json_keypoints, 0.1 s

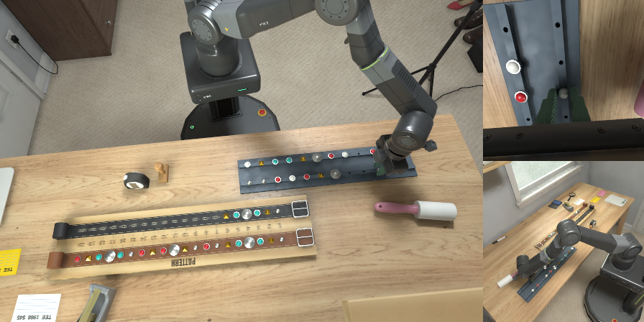R 566 417 33, 0 0 -100, 99 -11 0, 20. Base. Camera 870 -47 928, -43 5 -90, 21 98 -5
{"arm": {"points": [566.2, 417.2, 153.5, 546.2, 419.4, 33.5, 585.5, 414.9, 33.4]}, "base": [0.0, 0.0, 0.000]}

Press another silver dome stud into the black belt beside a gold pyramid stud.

{"arm": {"points": [566.2, 417.2, 153.5, 556.0, 418.3, 33.6, 575.9, 416.0, 33.5]}, "base": [-0.1, 0.2, 0.000]}
